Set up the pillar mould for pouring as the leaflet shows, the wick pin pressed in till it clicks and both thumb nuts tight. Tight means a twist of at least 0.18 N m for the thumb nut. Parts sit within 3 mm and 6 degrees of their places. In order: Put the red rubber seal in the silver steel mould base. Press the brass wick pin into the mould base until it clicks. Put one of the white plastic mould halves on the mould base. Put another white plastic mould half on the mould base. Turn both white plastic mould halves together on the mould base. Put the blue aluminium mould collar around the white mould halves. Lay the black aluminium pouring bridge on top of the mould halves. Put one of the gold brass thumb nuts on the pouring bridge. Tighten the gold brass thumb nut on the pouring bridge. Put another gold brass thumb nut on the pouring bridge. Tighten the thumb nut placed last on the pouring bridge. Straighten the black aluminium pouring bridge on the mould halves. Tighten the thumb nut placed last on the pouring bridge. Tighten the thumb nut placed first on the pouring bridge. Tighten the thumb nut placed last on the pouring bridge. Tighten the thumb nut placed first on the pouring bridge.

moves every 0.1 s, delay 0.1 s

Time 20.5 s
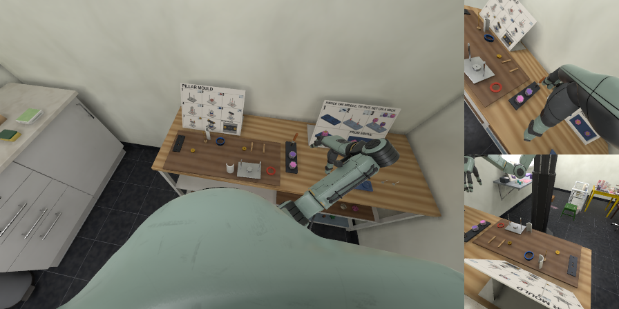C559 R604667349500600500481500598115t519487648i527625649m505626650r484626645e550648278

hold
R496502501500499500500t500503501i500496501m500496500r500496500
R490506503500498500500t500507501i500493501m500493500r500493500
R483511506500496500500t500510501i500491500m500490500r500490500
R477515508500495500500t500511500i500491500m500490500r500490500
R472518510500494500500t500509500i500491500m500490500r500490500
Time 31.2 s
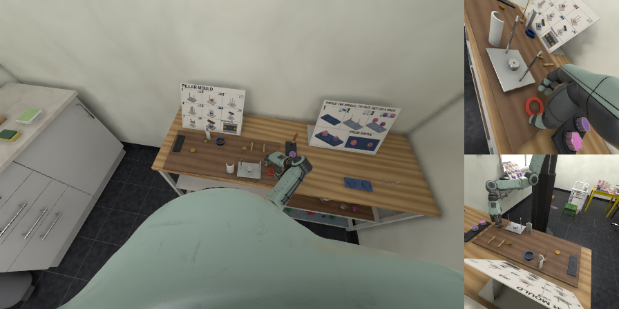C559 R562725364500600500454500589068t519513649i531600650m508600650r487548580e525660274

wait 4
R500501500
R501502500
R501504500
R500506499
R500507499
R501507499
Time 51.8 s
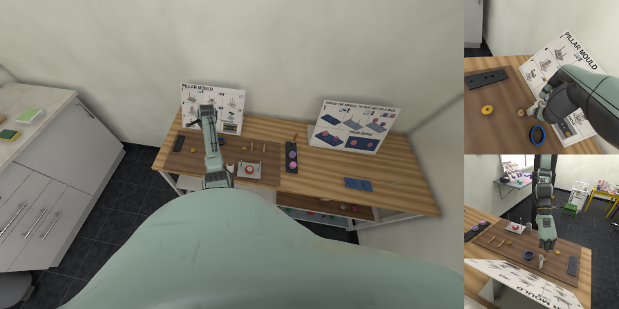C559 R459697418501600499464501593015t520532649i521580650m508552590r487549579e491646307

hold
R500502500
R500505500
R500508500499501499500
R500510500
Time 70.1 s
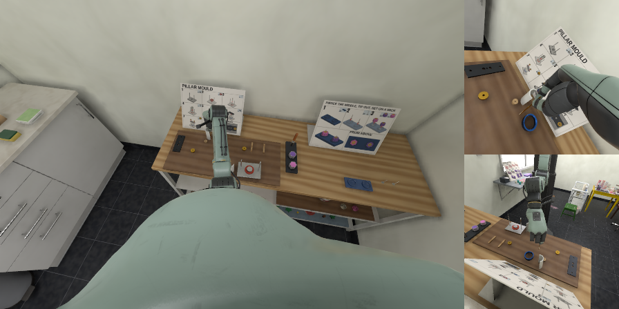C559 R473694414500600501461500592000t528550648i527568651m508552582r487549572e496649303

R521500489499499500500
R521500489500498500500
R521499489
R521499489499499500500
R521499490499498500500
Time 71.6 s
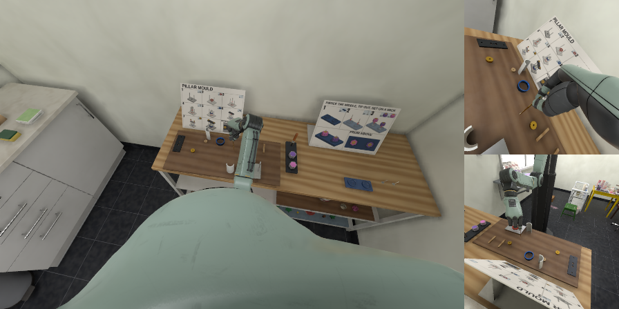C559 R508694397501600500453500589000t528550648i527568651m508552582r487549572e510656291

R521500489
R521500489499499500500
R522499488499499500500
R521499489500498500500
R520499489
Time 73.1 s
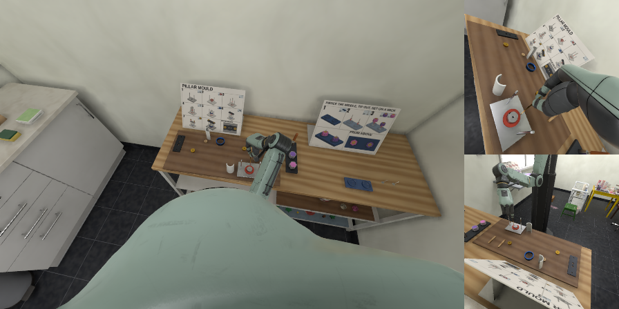C559 R531695371500600500449500586000t528550648i527568651m508552582r487549572e515662274

R502503485
R501502489
R500501494
hold
hold
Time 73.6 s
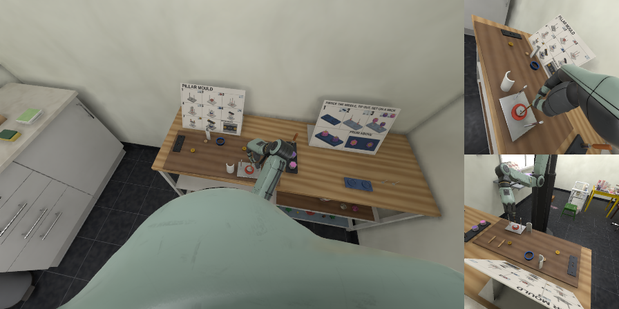C559 R532696365500600500449500586000t528550648i527568651m508552582r487549572e513663268

hold
R500501499501500501500
R500501499503500501500
R501501499504500501500
R501501498504500502500
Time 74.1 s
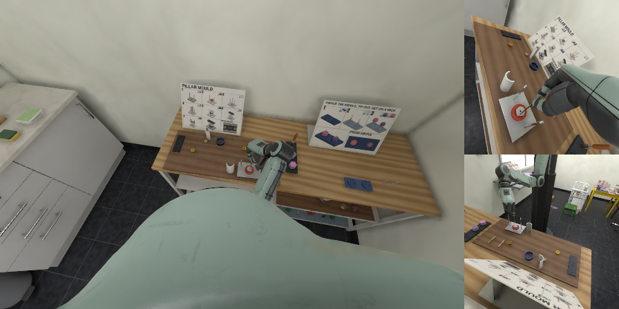C559 R532696365499600503449497586000t528550648i527568651m508552582r487549572e513663267

R500502498504500503500
R500502499504500502500
R501502499504500502500
R501502498504500502500
R501502498504500502500
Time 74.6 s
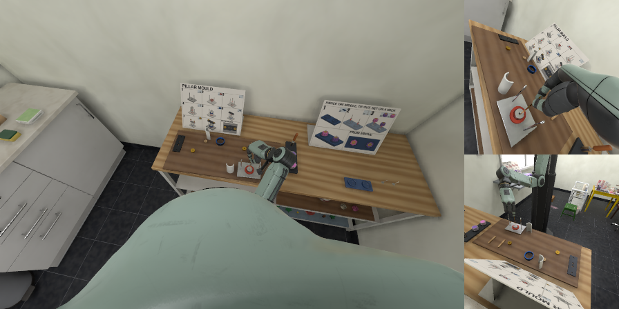C559 R532697364495599510449488585000t528550648i527568651m508552582r487549572e512664264

R500502499504500502500
R500502499503500502500
R500501499502500502500
R500501500502500501500
hold
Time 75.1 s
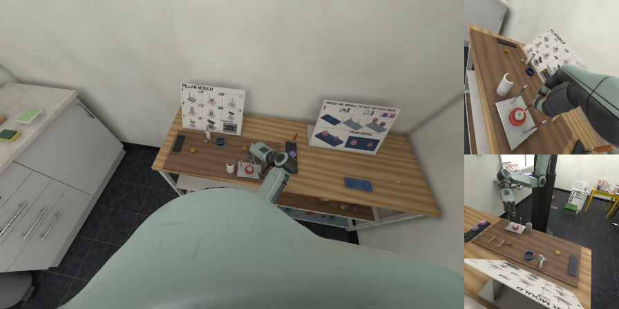C559 R532698364491598516450482584000t528550648i527568651m508552582r487549572e511665261

hold
hold
R501501499501500501500
R502502499
R501502499501500501500
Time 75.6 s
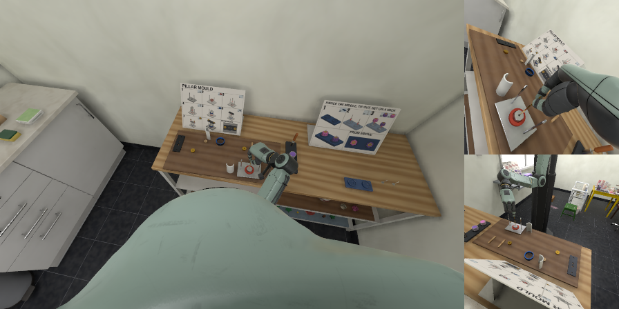C559 R532699364490598518450480584000t528550648i527568651m508552582r487549572e510665260

R500502500
R500503500
R500503500
R499503500
R499502500
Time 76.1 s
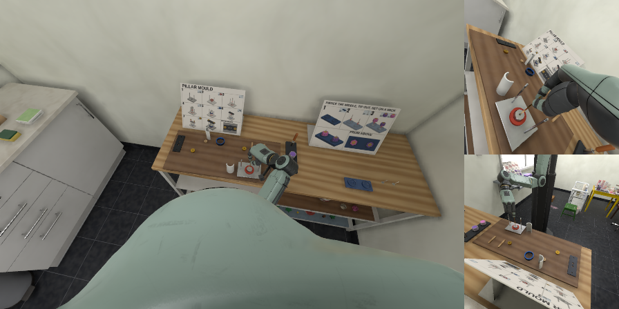C559 R532700364490598518450479584000t528550648i527568651m508552582r487549572e510665260

R500502499
R500502499
R500502500
hold
hold
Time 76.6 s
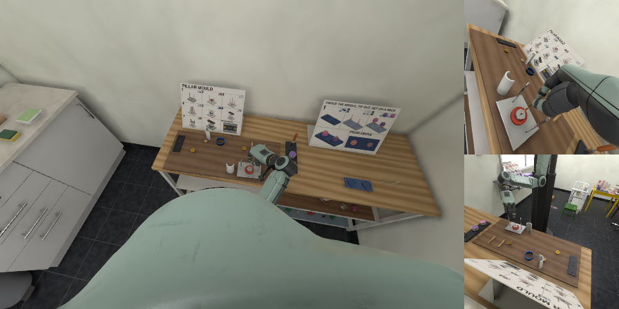C559 R532701364490598518450479584000t528550648i527568651m508552582r487549572e510665260

hold
R500500500
R500501500
R500502500
R500502500
R500502500
R500502500
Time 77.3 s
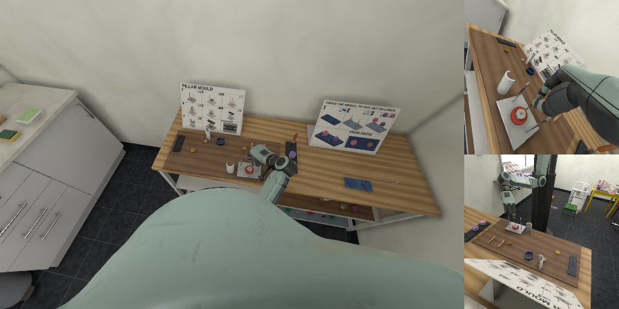C559 R532702364490598518450479584000t528550648i527568651m508552582r487549572e510665260

R500502500
R500502500
R500502500
R500502500
R500502500
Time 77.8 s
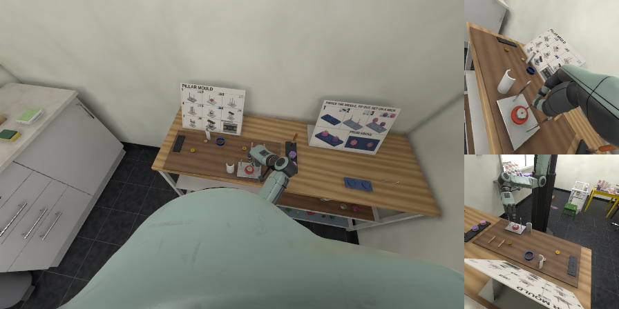C559 R532703364490598518450479584000t528550648i527568651m508552582r487549572e510665260

hold
R499501500
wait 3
Rt500504499
Rt501506498
Rt502508498
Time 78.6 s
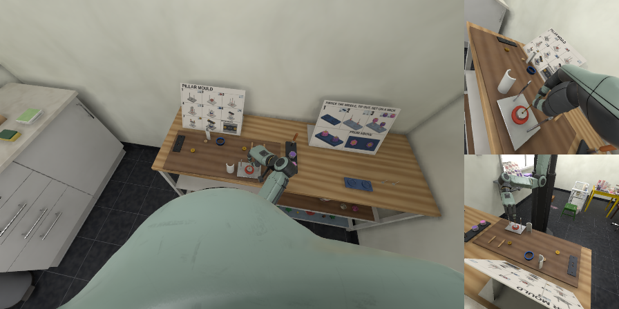C559 R532704364490598518450479584000t528550647i527569651m508552582r487549572e510665260

Rt502509497
Rt502509497
hold
Rt499504498i500495498
Rt499505498i501493498
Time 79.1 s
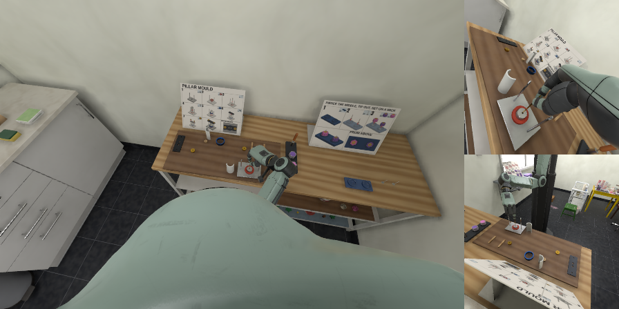C559 R532704364490598518450479584000t530552647i527570651m508552582r487549572e510665260

Rt500506497i500493498
Rt502508496
Rt501509496
Rt502511496
hold
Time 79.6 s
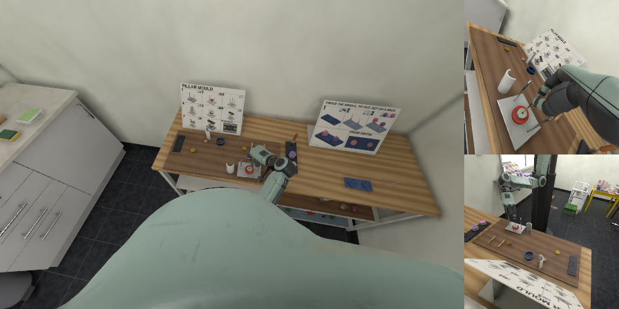C559 R532704364490598518450479584000t530552646i528570651m508552582r487549572e510665259

hold
hold
hold
hold
R500501500
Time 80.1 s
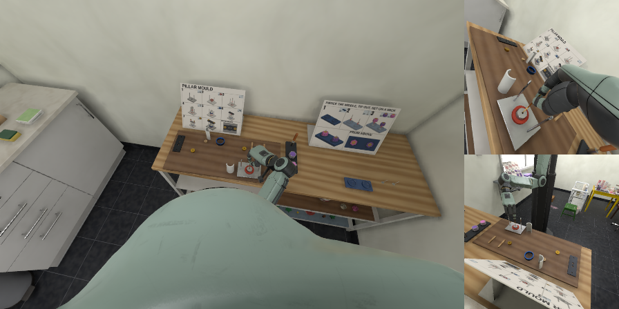C559 R532704364490598518450479584000t530554646i528571651m508552582r487549572e510665259

R500502500
R500502499
R500503500
hold
hold
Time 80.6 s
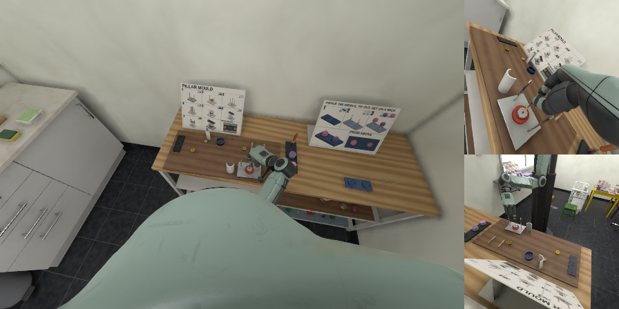C559 R532705364490598519450479584000t531555646i528571651m508552582r487549572e510665259

R501502500
R502502500
R502502500t497500500
R502502500t496499500
Rt497498501
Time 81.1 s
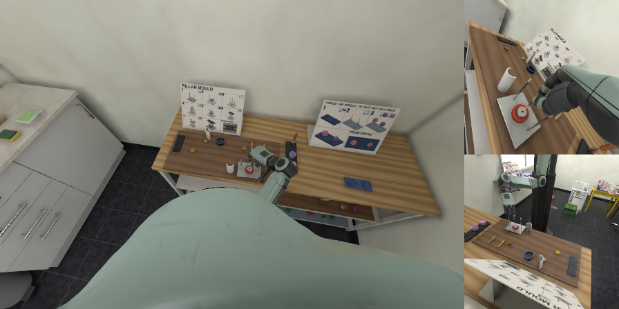C559 R533705364490598519450479584000t531555646i528571651m508552582r487549572e510665260

R501502499
R501502498t501501500
R500503498t501502499
R500503498t500503499
R500503498t501503499
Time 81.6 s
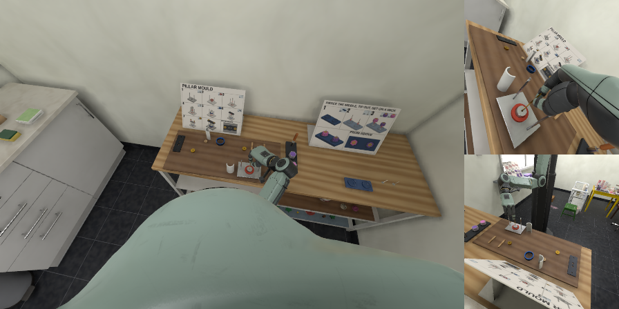C559 R534706364490598519450479584000t528553647i527569651m508552582r487549572e510665260

Rt501503499
hold
hold
Rt503489502i500503500
Rt503488503i499503500
Rt503487503i499503500
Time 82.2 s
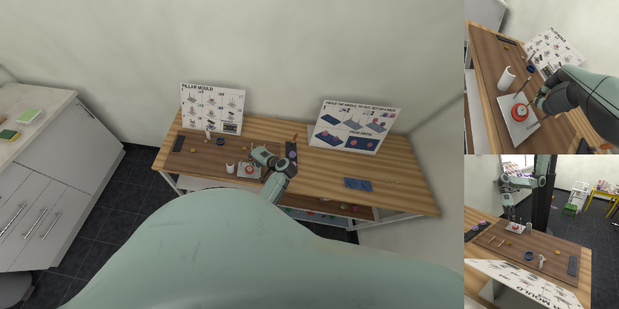C559 R534706364490598519450479584000t529553646i527570651m508552582r487549572e510665260

Rt499489502i499503500
R500500500t498494501i501502500
Rt498498500i502500500
Rt499501500i501496499
Rt499501500
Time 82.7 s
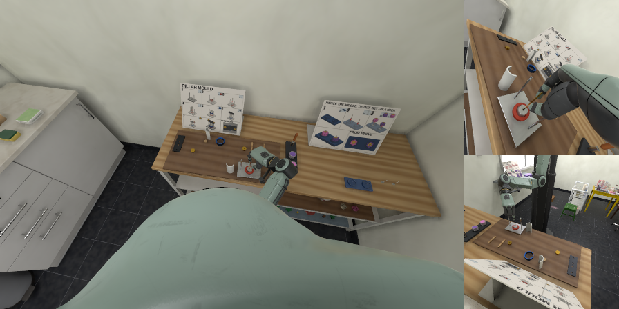C559 R533706364490598518450479584005t530538649i528574651m508552582r487549572e510665260

Ri499495498
Ri499493498
Ri499493498
hold
Ri500499500
R499500500i501502501
R498500500i501503501
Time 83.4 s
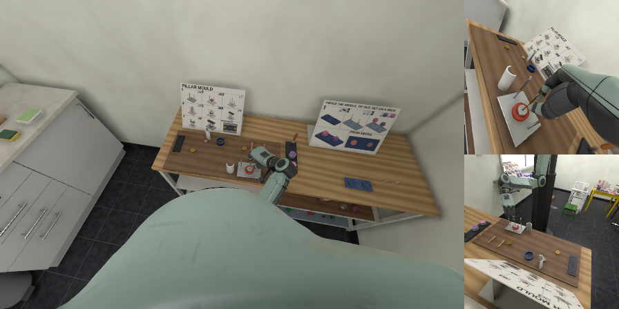C559 R533706364490598518450479584002t529539650i527569650m508552582r487549572e510665260

R497499501i501502500
R496499501
R495499501
R495498501
R497498501
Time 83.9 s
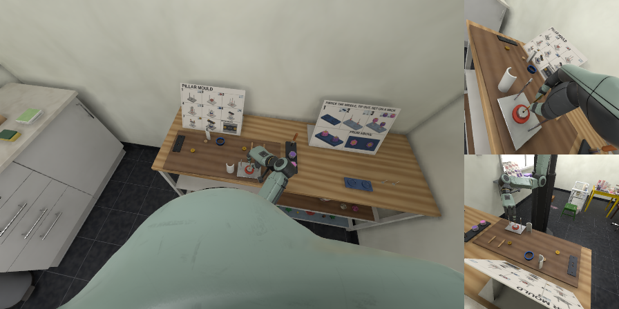C559 R532706364490598518450479584003t529539650i528571650m508552582r487549572e510665260

R499499501t499501500i500499500
hold
Rt498500500
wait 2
Rt500505499i500496499
Rt500505499
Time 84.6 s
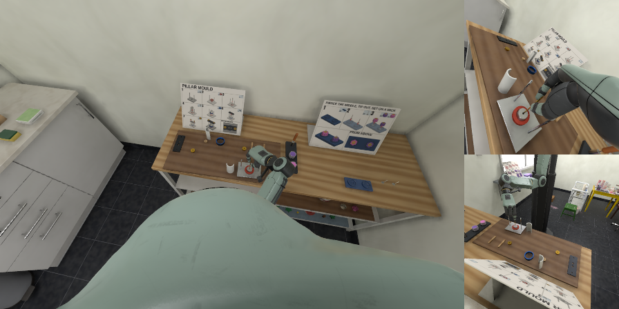C559 R531706365490598518450479584003t527539650i528570650m508552582r487549572e510665260

Ri500496499
Rt500504500i500496499
Rt500504500i499496499
Rt500504499
Rt501507498i499496499
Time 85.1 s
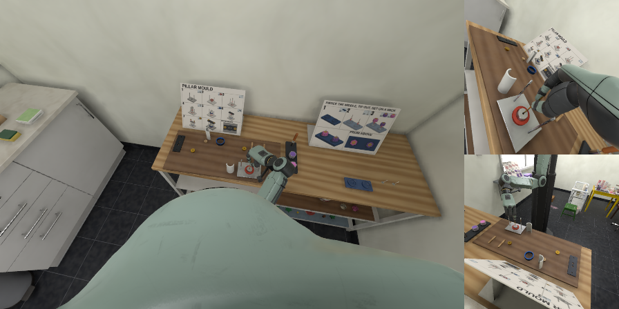C559 R531706365490598518450479584000t527545649i527566649m508552582r487549572e510665260

Rt502507498
Rt501507498i500496499
Rt501508498
hold
Ri500496499
hold
R500499501
R500498501
R500497501
R500497500
R500496500
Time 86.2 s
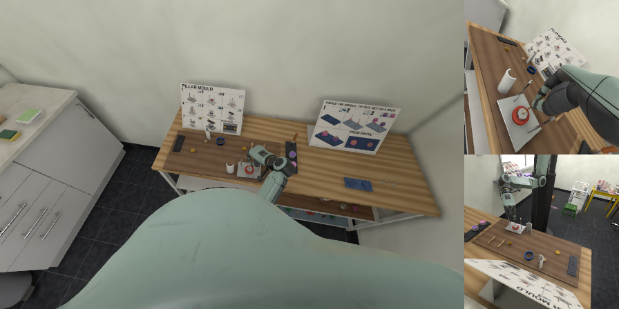C559 R531705365490598518450479584000t528547649i527567650m508552582r487549572e510665260

R500496501
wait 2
R500498500
hold
Rt500502499i500498499
Rt500501500i500499500
Rt500500499i500501500
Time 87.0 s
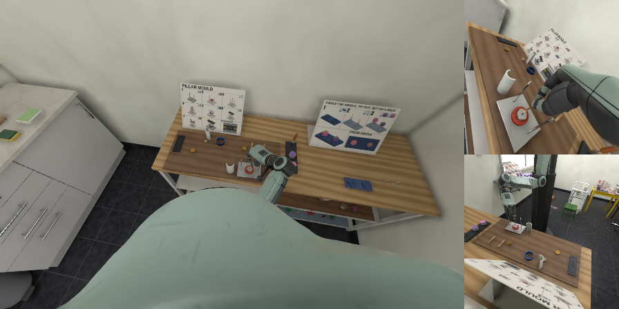C559 R531704365490598518450479584000t529547649i527567650m508552582r487549572e510665260

Rt500500499
Rt500499500i500501500
Ri500501500
Rt500497500i500503500
Rt497493500i498507500m500500502r500500502
Rt494490500i496511500m500500505r500500505
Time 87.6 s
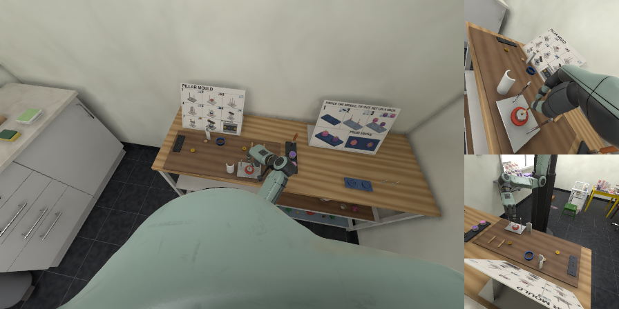C559 R531704365490598518450479584000t529543649i527569650m508552582r487549572e510665260

Rt493488500i496512500m500500505r500500505
Rt495488500i496512500m500501504r500500504
Rt497489500i496512500r500500503
Rt498489500i497511500m500501502
Rm500500501
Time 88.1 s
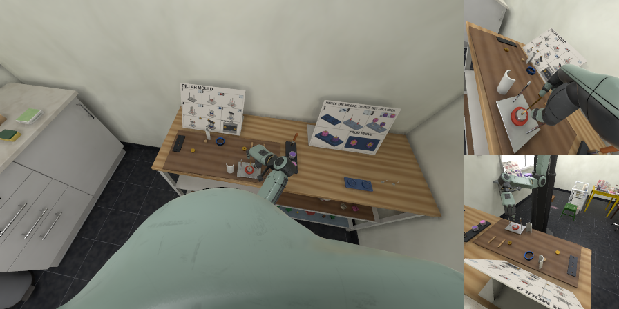C559 R531704365490598518450479584026t521526649i521589650m508553588r487548579e510665260

Ri499502500
hold
hold
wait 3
R499495500499502500500
R499489501498504499500
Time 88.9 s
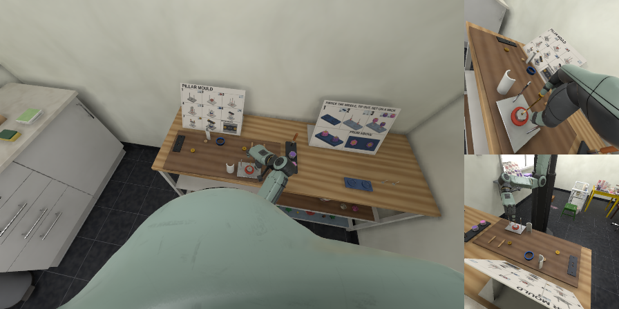C559 R531704365490598518450479584033t520520649i519592650m508552589r487548580e510665260

R499484501497505499500
R499481500497507499500
R498481500497509499500
R496483500497511499500
R494490500498513501500
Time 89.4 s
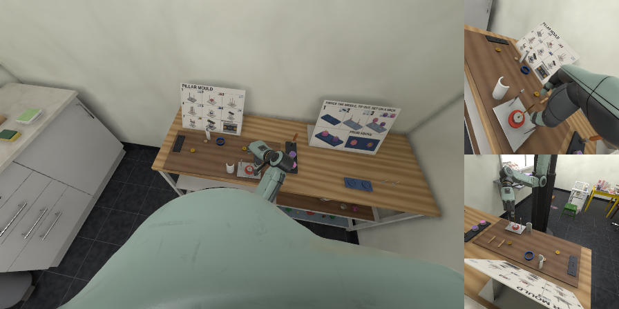C559 R531695365494599514462485591033t520520649i519592650m508552589r487548580e509665259

R493497500500515503500
R492500499501516503500
R492500499501516503500
R492500499501516503500
R492501499501517503500
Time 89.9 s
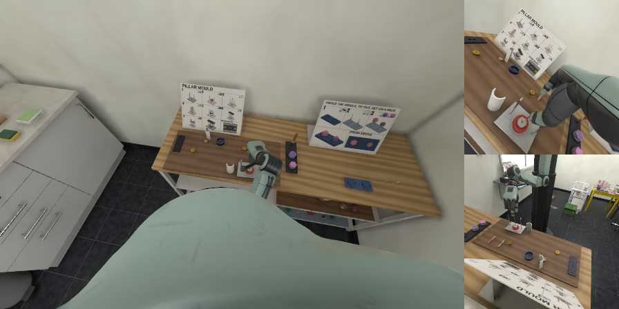C559 R527693365493599515491484598033t520520649i519592650m508552589r487548580e504666252

R492501500501517503500
R492500500501516503500
R492501499501516504500
R492500499501516504500
R492500499500516503500
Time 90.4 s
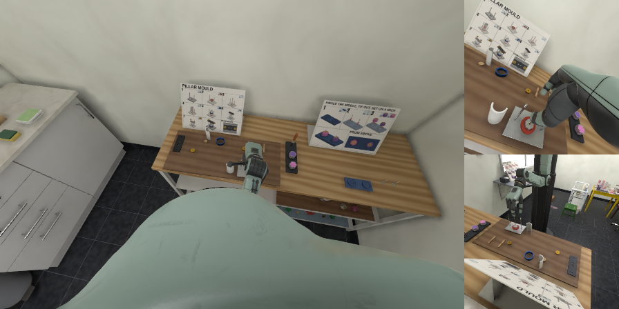C559 R523693364492598519524483596033t520520649i519592650m508552589r487548580e501666244

R493501499500516503500
R493500500501516503500
R492500500501516503500
R491501500500516503500
R492501499500516503500
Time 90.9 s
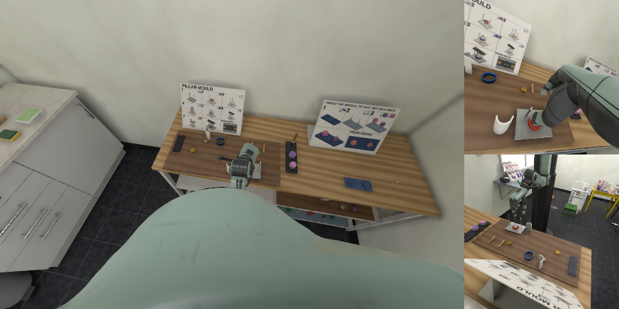C559 R519693364492597523553485583033t520520649i519592650m508552589r487548580e501666241

R492500499501517504500
R492500499501517504500
R492500500500516503500
R492500500500516503500
R492500500500516503500
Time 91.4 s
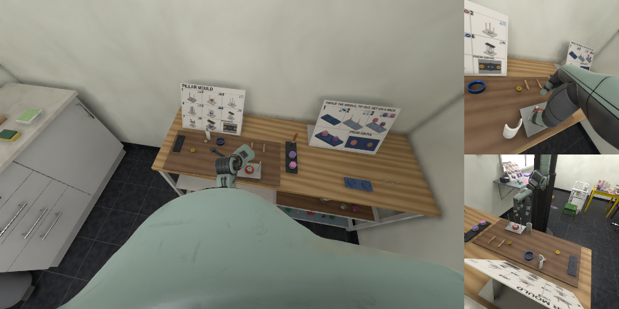C559 R514693364494596526578488562033t520520649i519592650m508552589r487548580e502666243

R492501500500516504500
R492501500500516504500
R492500500500516503500
R491500499500516503500
R491500500500516504500
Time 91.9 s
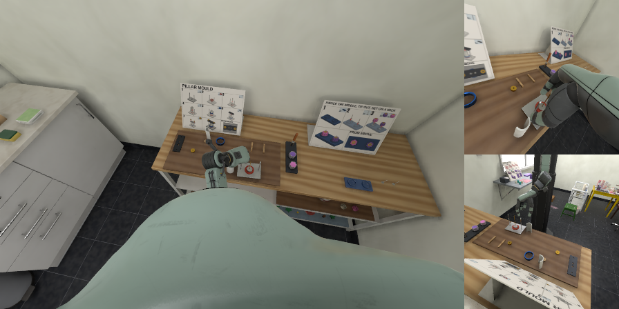C559 R510693364496596529594493534033t520520649i519592650m508552589r487548580e501666250

R492500500500516504500
R492500500500516503500
R491501500500516503500
R489504500500516503500
R487510499499514502500
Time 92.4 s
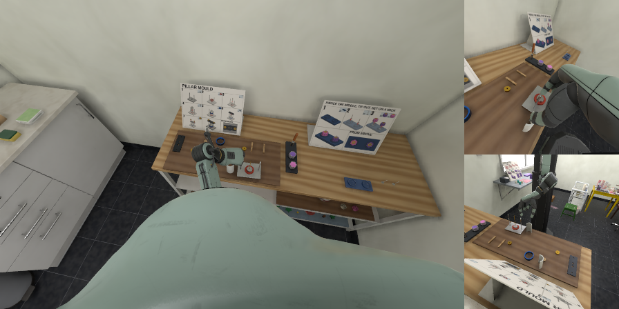C559 R505694363500595531600499503033t520520649i519592650m508552589r487548580e498665260

R488516499499511500500
R493520500499507500500
R498520500
R500516499
R501512499
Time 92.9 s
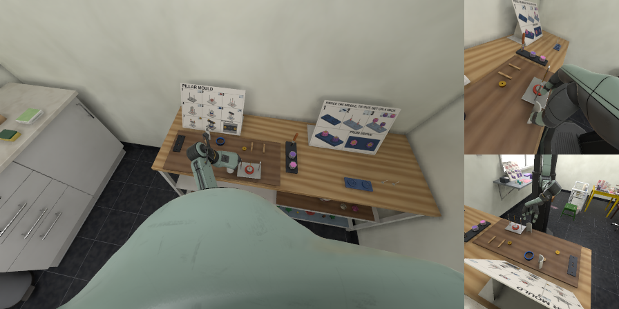C559 R501703363504595530599500489033t520520649i519592650m508552589r487548580e496664265

R500506500
hold
hold
hold
R500502500
R500504500
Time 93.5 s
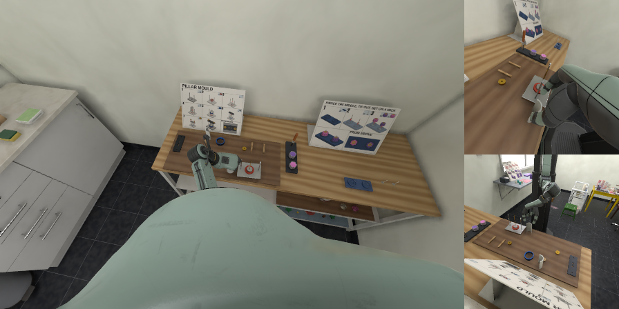C559 R501706363503595530599500489033t520520649i519592650m508552589r487548580e496664264

R500507500
R500509500
R500510500
R500510500
R500508501
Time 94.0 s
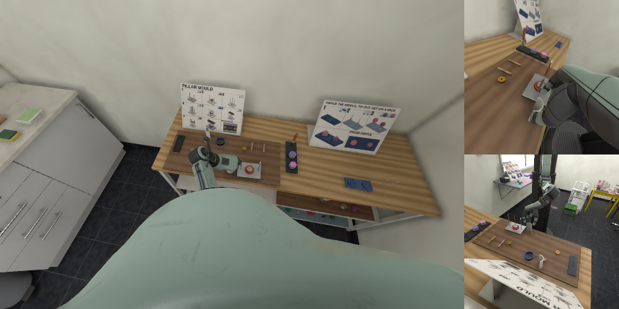C559 R501710363503595530599500489033t520520649i519592650m508552589r487548580e496664264

R500505501
R500503500
hold
hold
R500499500
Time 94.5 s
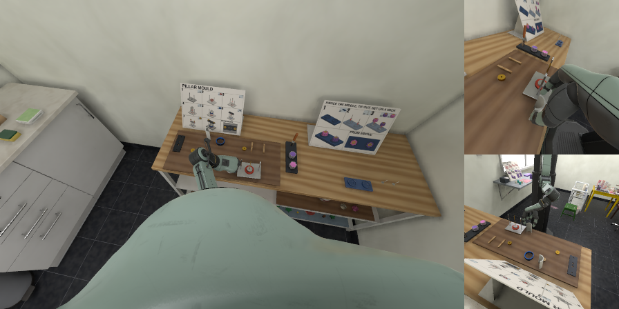C559 R501713363503595530599500489033t520520649i519592650m508552589r487548580e496664264

hold
hold
R500501501
R499503501
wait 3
Rt500505500i500496500
Rt499507500i500495500
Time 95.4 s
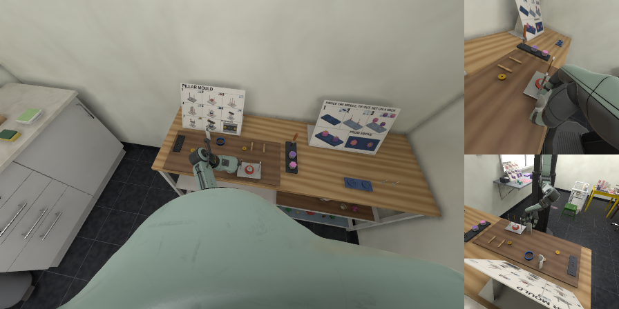C559 R501713363503595530599500489033t520520649i519592650m508552589r487548580e496664264

Ri500494500
Rt500505500i500494500
Rt500505500i500494500
Rt500501499i500498499
Rt501505499i501495499m500500499r500500499
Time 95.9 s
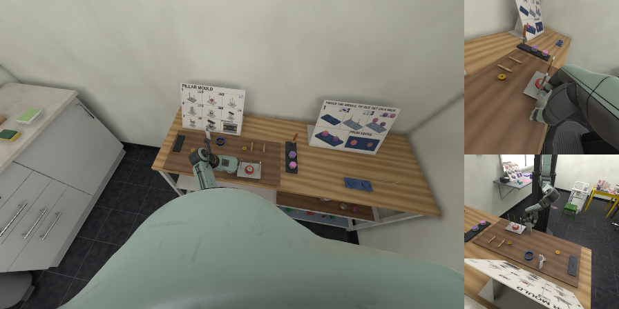C559 R501713363503595530599500489023t519527649i519586650m508552589r487548580e496664264

Rt501509498i501492498m500500496r500500496
hold
Ri501491498m500500496r500500496
Ri501491499m500500496r500500497
Rt500509498m500500496r500500497
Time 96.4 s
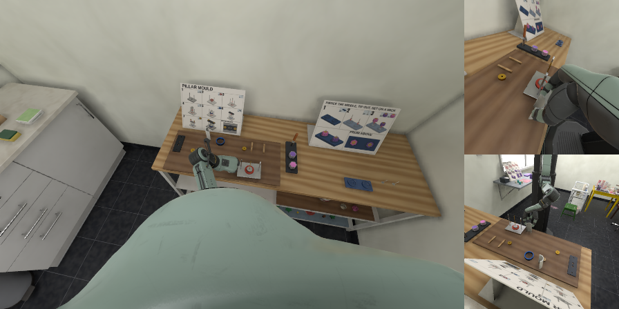C559 R501713363503595530599500489022t520528649i520585650m508552585r487548575e496664264

Rm500500496r500500497
R500499500m500500496r500501497
R500497500m500500496r500501497
R500496501i501490498r500501497
R500495501m500501498
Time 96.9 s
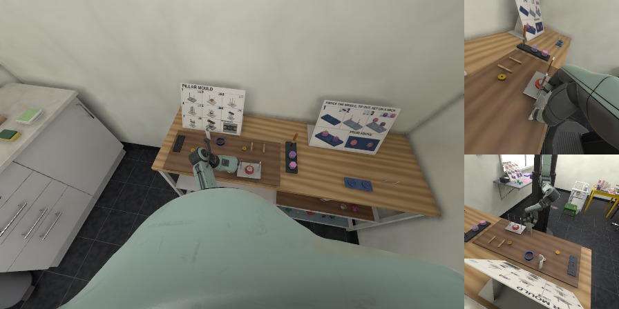C559 R501713363503595530599500489022t519528648i520585650m508553578r487549570e496664264

R500496500r500501498
hold
Rm500501499r499502499
hold
hold
R500496500
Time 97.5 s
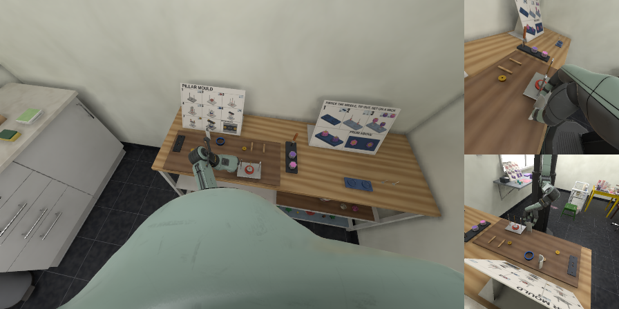C559 R501711363503595530599500489023t519528648i520585650m508554576r486552567e496664264

R500492500
R499489500
R499487499
R499488496
R500490494500499500500
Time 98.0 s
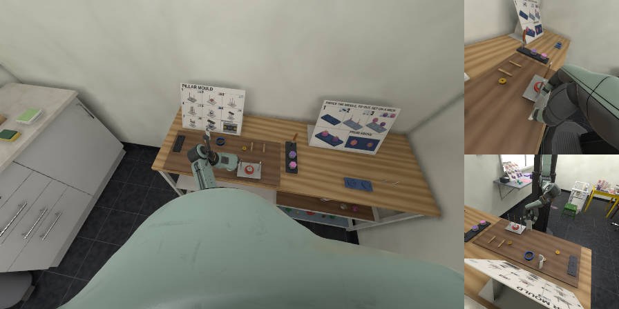C559 R501706363503595530599500489023t519528648i520585650m508554576r486552567e496664265

R500494490499498500500
R499497487499498500500
R499499484499498500500
R499500484498498500500
R499500483498498500500
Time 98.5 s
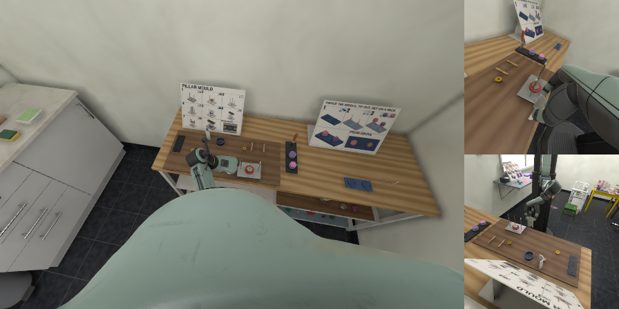C559 R500704356502596529600500493023t519528648i520585650m508554576r486552567e497665259

R499500483498498500500
R501500486499497500500
R505500489499496500500
R511500493499494500500
R515500496500492500500
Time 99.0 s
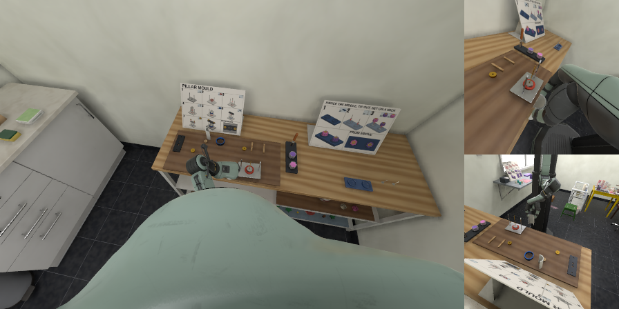C559 R502704348500597526600500499023t519528648i520585650m508554576r486552567e500666252

R517500498500491500500
R517500499500491499500
R517500499501491499500
R518500498501491500500
R518500498500491500500
